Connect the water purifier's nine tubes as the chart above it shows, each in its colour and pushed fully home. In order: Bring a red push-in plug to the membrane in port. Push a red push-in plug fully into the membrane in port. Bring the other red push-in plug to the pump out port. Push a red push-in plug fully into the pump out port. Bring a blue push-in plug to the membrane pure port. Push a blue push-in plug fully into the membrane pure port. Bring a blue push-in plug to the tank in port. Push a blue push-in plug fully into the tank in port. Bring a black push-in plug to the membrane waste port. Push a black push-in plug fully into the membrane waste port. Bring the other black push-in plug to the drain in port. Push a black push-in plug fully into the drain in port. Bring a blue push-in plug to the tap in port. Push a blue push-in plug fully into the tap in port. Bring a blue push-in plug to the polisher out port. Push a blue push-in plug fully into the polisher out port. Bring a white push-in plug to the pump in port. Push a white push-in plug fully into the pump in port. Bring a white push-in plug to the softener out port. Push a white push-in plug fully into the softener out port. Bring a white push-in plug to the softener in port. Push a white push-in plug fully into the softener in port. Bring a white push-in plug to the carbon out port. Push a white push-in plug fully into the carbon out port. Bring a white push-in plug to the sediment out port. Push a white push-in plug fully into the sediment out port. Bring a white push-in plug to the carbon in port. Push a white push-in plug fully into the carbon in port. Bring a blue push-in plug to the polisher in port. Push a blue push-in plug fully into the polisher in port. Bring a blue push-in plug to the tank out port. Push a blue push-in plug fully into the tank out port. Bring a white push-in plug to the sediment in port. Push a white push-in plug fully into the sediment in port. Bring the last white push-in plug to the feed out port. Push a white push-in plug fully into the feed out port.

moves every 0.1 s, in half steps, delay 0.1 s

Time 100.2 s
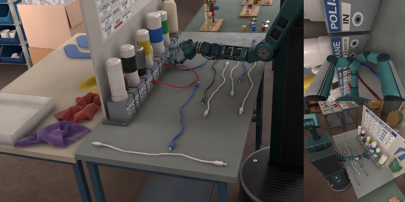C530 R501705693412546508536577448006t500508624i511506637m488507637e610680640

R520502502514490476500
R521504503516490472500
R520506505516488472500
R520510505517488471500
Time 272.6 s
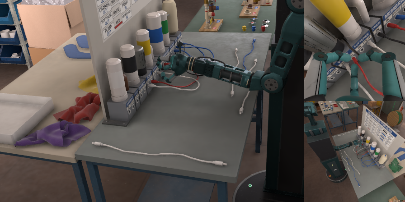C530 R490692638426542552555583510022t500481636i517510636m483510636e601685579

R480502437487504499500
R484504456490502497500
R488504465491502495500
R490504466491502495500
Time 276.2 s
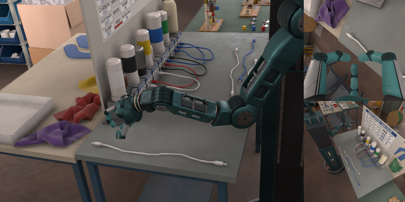C530 R450691526447582522576558469022t500481636i517510636m483510636e556676514

hold
hold
R500506500e500506500
R501520503e500522500
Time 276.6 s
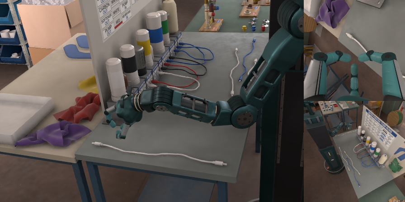C530 R450691526447582522576558469022t500481636i517510636m483510636e556676514

R502536501e500538500
R500544500e500544500
R499538497e500540500
R500524500e498526499
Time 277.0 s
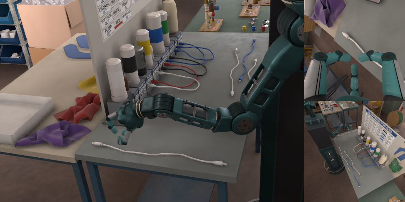C530 R450699526447582522576557469022t500481636i517510636m483510636e556683514

R500508500
hold
hold
hold
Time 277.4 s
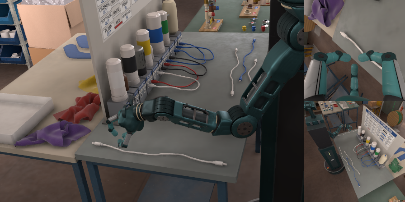C530 R450700526447582522576558469022t500481636i517510636m483510636e556686514

R484502507
R466502515
R450500521500502500500
R442500526
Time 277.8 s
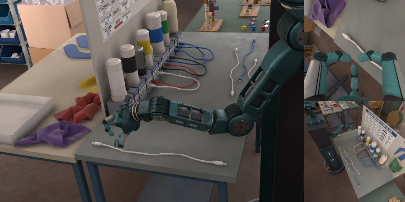C530 R446701528447582522576557469022t500481636i517510636m483510636e553684515

R447500522
R462500517
R480498509
hold
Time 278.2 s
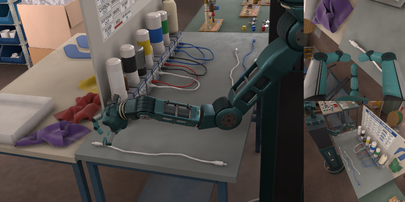C530 R436701533447582522576557469022t500481636i517510636m483510636e545678516

hold
R487512511
R471526525500498500500
R463536531
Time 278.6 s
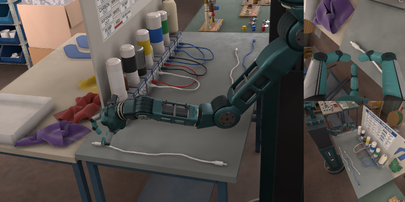C530 R434702534447582522576557469022t500481636i517510636m483510636e543677517

R466544529500498500500
R474540520
R486534512499498502500
R494530506
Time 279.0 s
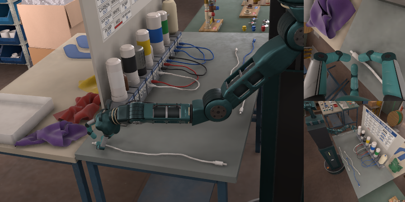C530 R427711540447582521576557470022t500481636i517510636m483510636e538671520

R498528503
R499516502
Ri500500501m500500501
hold
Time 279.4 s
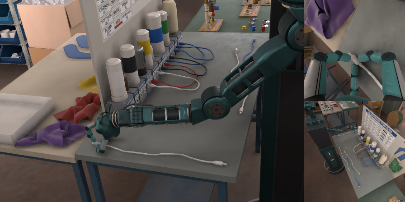C530 R426714540446582521576558470021t500481636i516509635m483510636e536670521

hold
Rt500505500i496498501m504498501
Rm504498500
Rt500505500i496498500m504498500
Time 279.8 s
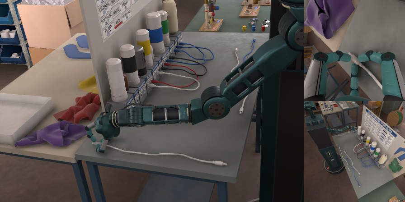C530 R426714540446582521576558470018t500483637i515509636m485509637e536669521

Rt500499500i499500500m501500500
Rt500503497i494497496m506496496
Rt500509493i486492489m514492489
Rt500515488i479488481m521488481
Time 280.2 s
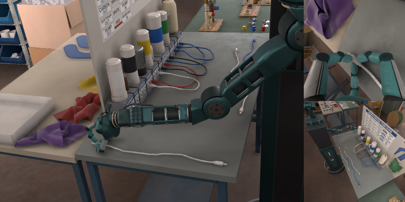C530 R426714540446582521576558470013t500487635i513508636m487508636e536670521

Ri478487479m522487479
Rt500505498
Rt500499503i481489483m519489483
R503500499t500496506i483490486m517490486
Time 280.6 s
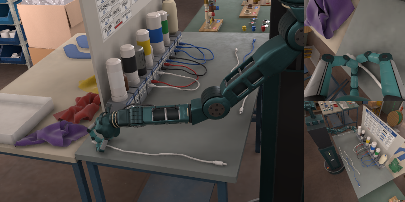C530 R426714540446582521576558470003t500500625i513507636m488507636e536670521

R507484500501502498500t500495506i486492488m515492488
R515460498500504500500t500494506i487493489m513492489
R529440494500508500500t500494506i488493490m512493490
R549436492500514500500i489494491m511494491
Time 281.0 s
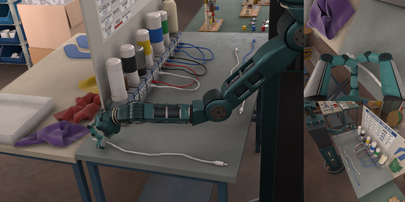C530 R428709540447582522576557469005t500496627i513507636m488507636e538672520

R569440494500520500500t500497504
R582450500500526500500t500500502i488493490m512493490
R590462505501528498500t500501501i487492489m513492489
R595474512501530498500t500501500i487492489
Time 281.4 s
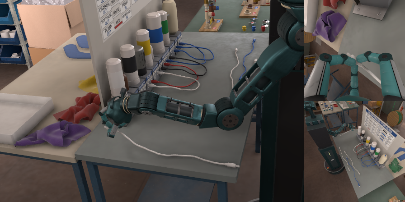C530 R441698539450582528571558459007t500494629i513507636m487507636e546679517

R596486522501530498500t500500502i486492488m514492488
R593496535501528498500
R589504546501526498500
R582510558500524500500
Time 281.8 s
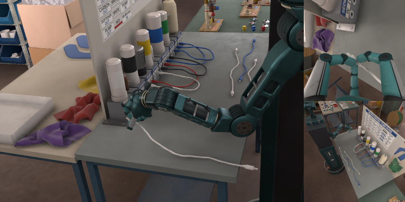C530 R464694545458582539560558445007t500495629i513507636m487507636e556686516

R574514567500520500500
R564518576501514498500
R554520581501510498500i487492489
R542518574
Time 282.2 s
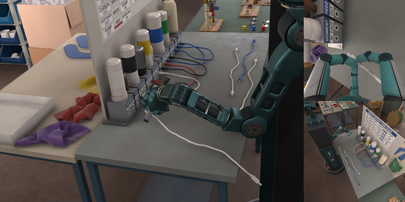C530 R479698560463582544553558437007t500494629i513507636m487507636e567691520

R530514562500504500500m513492489
R518510541t500499502
R508504518501502498500
hold
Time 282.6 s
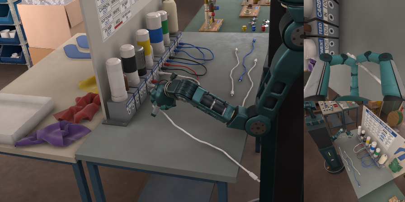C530 R484700571464582545551557436007t500494629i513507636m487507636e572693523

hold
Rt500500502
hold
R500496500
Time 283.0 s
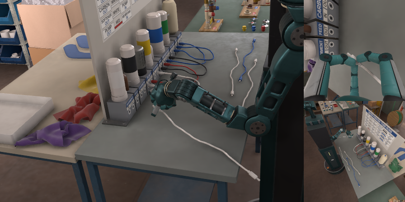C530 R485700571465582545551557436007t500494629i513507636m487507636e572693523

R500482500e500482500
R500464500e500464500
R500450500e499454502
R500446500e496454502
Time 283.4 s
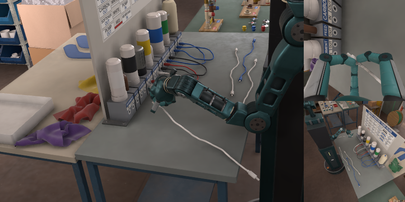C530 R484695571465582545551557436007t500494629i513507636m487507636e572689523

R500450500t500499502e497456501
R500458500e500458500
R500462500e502460501
R500464500e503460499
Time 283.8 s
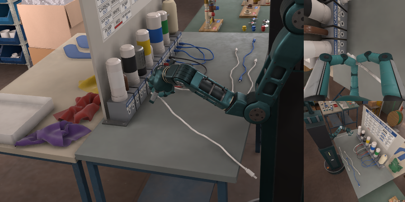C530 R484685571465582545551557436007t500494629i513507636m487507636e571680524

R500474500e507464500
hold
hold
hold
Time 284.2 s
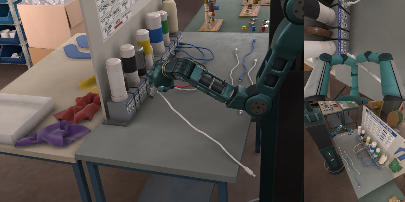C530 R484681572465582545551557436007t500494629i513507636m487507636e572673523

hold
R500498500
hold
B499500500
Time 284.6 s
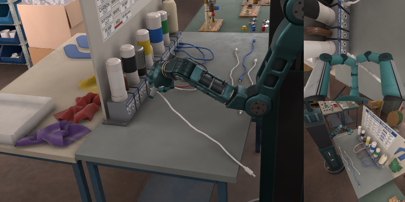C530 R484681572465582545551557436007t500494629i513507636m487507636e572673523

B492500501
B481500501
B469500502
B458500502
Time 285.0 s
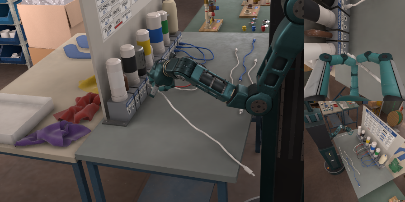C530 R486681575465582545552558437007t500494629i513507636m487507636e573673527

B448500503
B441500504
B436500505
B434500505
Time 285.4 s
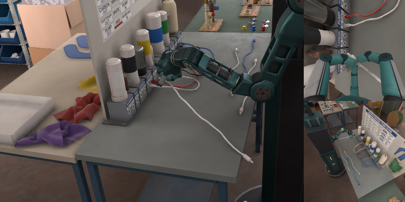C530 R494681596464582545552557437007t500494629i513507636m487507636e581673546

B434500505
B436500505
B440500504
B447500504
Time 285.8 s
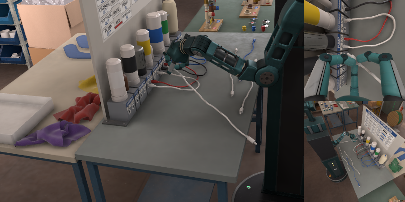C530 R503680621463582544553557437007t500494629i513507636m487507636e591673572

B455500503
B465500503
B477500502
B490500501
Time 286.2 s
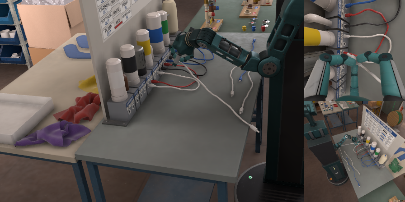C530 R509680637463582544553557438007t500494629i513507636m487507636e597673590

hold
Rt500500502
hold
hold
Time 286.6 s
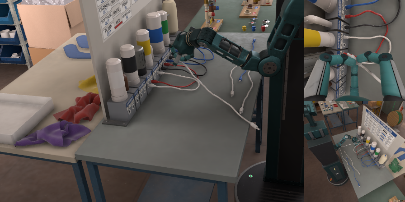C530 R509681637463582544554557438007t500494629i513507636m487507636e598673592

hold
Rt500499502
hold
hold
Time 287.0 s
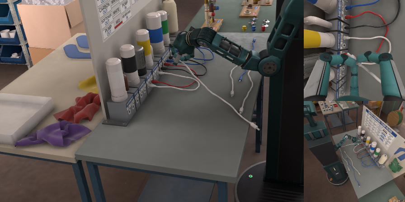C530 R509681637463582544553557438007t500494629i513507636m487507636e598673592

hold
hold
hold
hold
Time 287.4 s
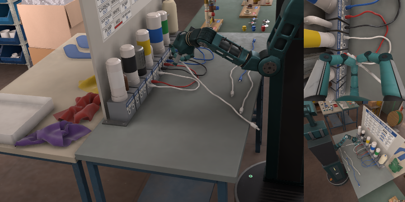C530 R509681637463582544553557438007t500494629i513507636m487507636e598673592

hold
hold
hold
hold
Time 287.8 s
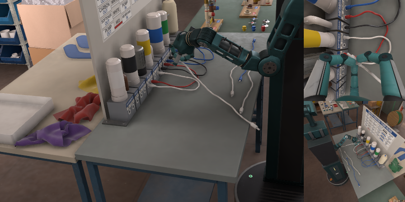C530 R509681637463582544554557438007t500494629i513507636m487507636e598673592

R495512504502498504500
R490524508506496510500
R487536513510492515500
R486544515512488519500
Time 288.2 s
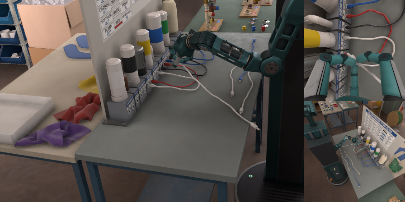C530 R507684638458579545552561441007t500494629i513507636m487507636e600674592

R486548515511486521500
R486544512510484522500
R487538511508482521500
R488534512507480520500t500500502
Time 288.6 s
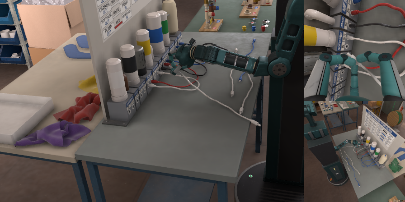C530 R504693642443568546548573451007t500494629i513507636m487507636e608676592

R492524514505478519500
R493518512501476517500
R494510510496476514500
R495504509494476510500
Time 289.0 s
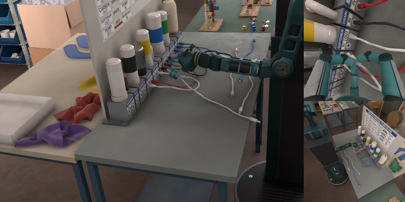C530 R501698644428559536545580461007t500494629i513507636m487507636e613677593

R496498507495480509500
R500500504492486505500
R502504504491490499500
R502502504492490498500e496498507
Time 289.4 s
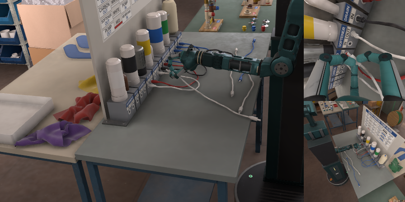C530 R501699645421556524546580463007t500494629i513507636m487507636e613677594

R501496505489488498500
R504500505481486496500
R503496507475486495500
R505504503474488494500
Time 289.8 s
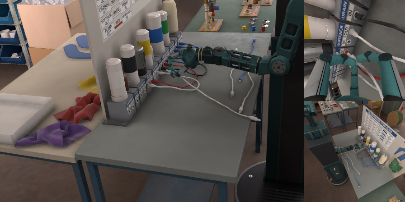C530 R501699645421560511552575459007t500494629i513507636m487507636e612676596

R502510504474492494500t500499502
R495516504474494494500
R480524507478496494500
R465530512484498495500
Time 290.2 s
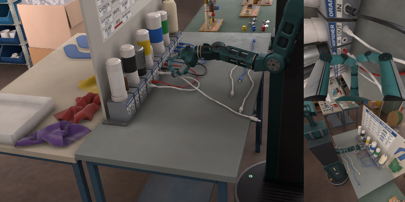C530 R501701645424564494558564449007t500494629i513507636m487507636e609675600

R462528512490500497500t500502501i485491488m515491488
R468520511494500499500
R480510507
Rt500501502i485491489m515492489
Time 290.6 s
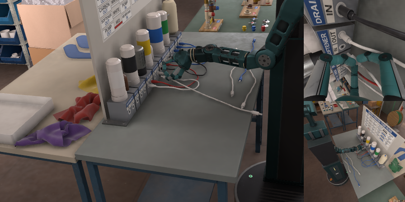C530 R494707648425565489559559445006t500495629i513507637m488507637e602672606

Rt500500503i486492490m514492490
Ri487492490m513493490
Rt500498504i488493492m511494492
Rt500497504i490494493m509495493
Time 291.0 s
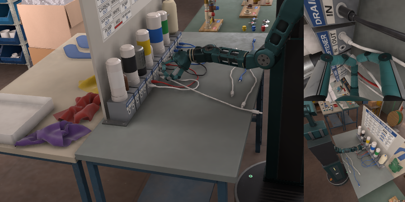C530 R494707648425565489559559445006t500496629i513507637m488507638e601672606

Rt500496505i492495495m508495495
Rt500496505i493496496m507496496
Rt500496504i494497496m506497496
Rt500497503i495497496m505497496
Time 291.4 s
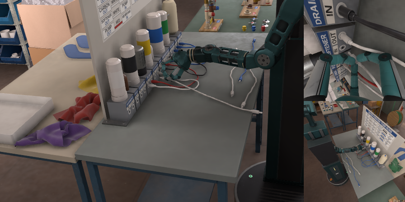C530 R494707648425565489559559445008t500493633i513508638m488507638e601672606

Ri495497497m505497497
Rt500498502m504498497
R495500501i496498497
R486500503500496500500
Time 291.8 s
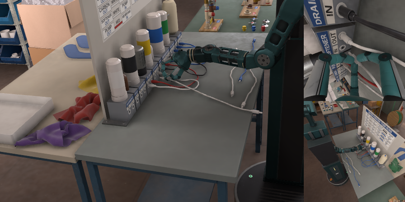C530 R494707648425565489559559445010t500490635i513508638m487507638e601672606

R477500507500494500500t500499501
R473502510500494500500i496498498m503498498
R474500508500496500500
R483498506
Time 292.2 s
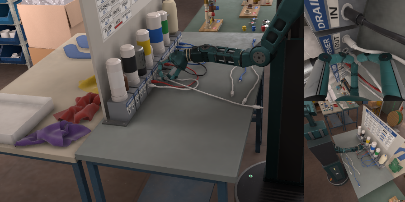C530 R490707649425565487561559446011t500490636i514508638m488507638e597670609

R489498503
R492498502
R491498504
R490498506
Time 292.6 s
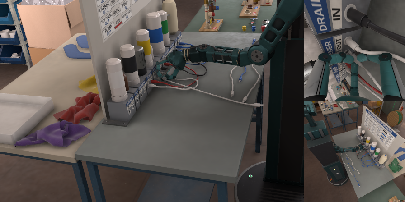C530 R488707649425565486561559446011t500489636i514508639m487507638e595669610

R490498506
hold
hold
hold
